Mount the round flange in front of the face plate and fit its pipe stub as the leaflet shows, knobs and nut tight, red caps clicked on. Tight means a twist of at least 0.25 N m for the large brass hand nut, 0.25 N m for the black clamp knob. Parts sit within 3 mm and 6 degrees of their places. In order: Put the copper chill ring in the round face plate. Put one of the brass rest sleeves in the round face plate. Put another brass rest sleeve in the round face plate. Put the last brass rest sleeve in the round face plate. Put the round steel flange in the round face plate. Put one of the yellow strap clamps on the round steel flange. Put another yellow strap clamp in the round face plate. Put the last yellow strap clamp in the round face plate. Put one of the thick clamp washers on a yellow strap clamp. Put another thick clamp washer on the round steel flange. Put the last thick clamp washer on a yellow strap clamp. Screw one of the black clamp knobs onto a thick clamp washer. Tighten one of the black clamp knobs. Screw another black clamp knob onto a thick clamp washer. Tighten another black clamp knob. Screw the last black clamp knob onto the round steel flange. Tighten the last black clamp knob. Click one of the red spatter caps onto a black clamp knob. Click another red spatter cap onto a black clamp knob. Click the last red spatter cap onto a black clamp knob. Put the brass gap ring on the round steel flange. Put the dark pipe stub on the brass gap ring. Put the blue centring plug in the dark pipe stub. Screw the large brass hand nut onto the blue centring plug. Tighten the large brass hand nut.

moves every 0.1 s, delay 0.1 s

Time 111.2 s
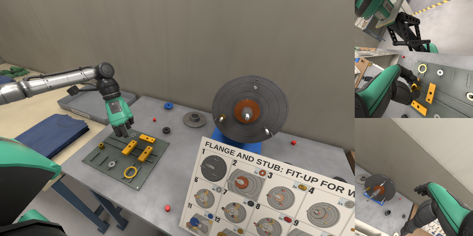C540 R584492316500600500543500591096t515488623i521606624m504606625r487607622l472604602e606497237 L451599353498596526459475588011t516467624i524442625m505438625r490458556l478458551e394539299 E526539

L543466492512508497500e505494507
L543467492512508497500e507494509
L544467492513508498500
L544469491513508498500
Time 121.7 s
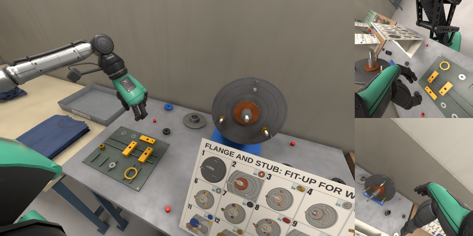C540 R584493317500600500543500591096t515488623i521606624m504606625r487607622l472604602e606498236 L455585357486595527420473554040t515481624i524426625m507425625r490460565l478461559e392537297 E526539

L452526514492490497500
L452527513492490497500
L452529511492491497500
L453531510492491497500
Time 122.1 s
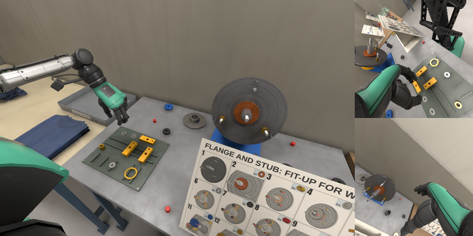C540 R584493317500600500543500591096t515488623i521606624m504606625r487607622l472604602e606498236 L435596362488598513412484544040t515481624i524426625m507425625r490460565l478461559e390537294 E526539

L456534507492491497500
L459537504493492497500
L464541500494493496500
L469542498494494496500
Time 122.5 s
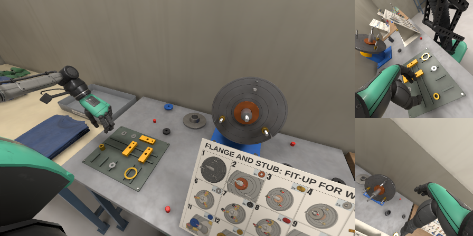C540 R584493317500600500543500591096t515488623i521606624m504606625r487607622l472604602e606498236 L418612364493600501407493535040t515481624i524426625m507425625r490460565l478461559e392541296 E526539

L477538497494494497500
L485530498496495498500
L493522499497496499500e507508508
L497514500
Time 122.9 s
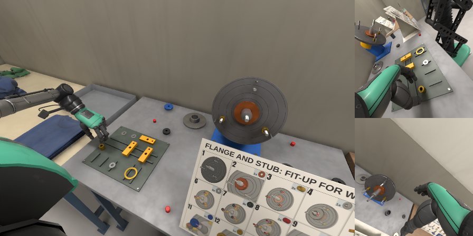C540 R584493317500600500543500591096t515488623i521606624m504606625r487607622l472604602e606498236 L411625362498600493404500528040t515481624i524426625m507425625r490460565l478461559e396546300 E526539

L500507501499499500500
L500502500
hold
L500500499
